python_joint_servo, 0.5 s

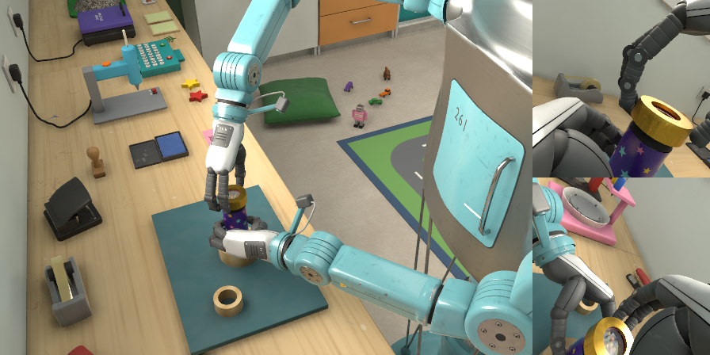R joints 103 49 -119 103 92 -29 -4, 493 -169 932, -1 0 -100, 56 83 -1, 57, tips 16 11 124, 24 83 126, 6 82 125. L joints 23 -4 -43 74 19 -17 65, 492 -162 860, 8 -92 -38, -100 -9 0, 40, tips 15 -18 124, 21 -74 125, 4 -74 125. Torso joints 333. Base. Camera 523 552 1536, -11 -77 -62, -98 18 -6
right.servo_j([1.790, 0.851, -2.078, 1.802, 1.604, -0.504, -0.078])
right.gripper.move(0.057)
right.move_thumb(0.016, 0.011, 0.124)
right.move_index(0.024, 0.083, 0.126)
right.move_middle(0.006, 0.082, 0.125)
left.servo_j([0.394, -0.073, -0.752, 1.297, 0.332, -0.297, 1.129])
left.gripper.move(0.040)
left.move_thumb(0.015, -0.018, 0.124)
left.move_index(0.021, -0.074, 0.125)
left.move_middle(0.004, -0.074, 0.125)
torso.move(0.333)
base.move(0.000, 0.000, 0.000)

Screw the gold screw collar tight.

right.servo_j([1.577, 0.717, -1.761, 1.400, 2.182, -1.055, -1.303])
left.servo_j([0.394, -0.072, -0.749, 1.308, 0.331, -0.306, 1.130])
left.gripper.move(0.025)
left.move_thumb(0.016, -0.036, 0.121)
left.move_index(0.021, -0.062, 0.123)
left.move_middle(0.004, -0.068, 0.124)
torso.move(0.331)
